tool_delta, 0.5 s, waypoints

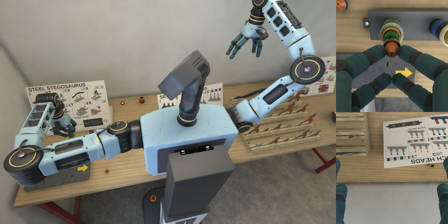R 363 390 739, 0 100 0, -98 0 -21, 112, tips 19 -66 131, 19 66 131, -19 66 131, -19 -66 131. L -473 748 526, 0 100 0, 98 0 21, 11, tips 19 14 131, 19 -14 131, -19 -8 128, -19 8 128. Base. Camera 922, 3 74 68, 100 -5 0

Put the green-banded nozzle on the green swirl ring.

R500500500 L501500515500500500489t500494498i500509497m500500500r500500500 B500500500
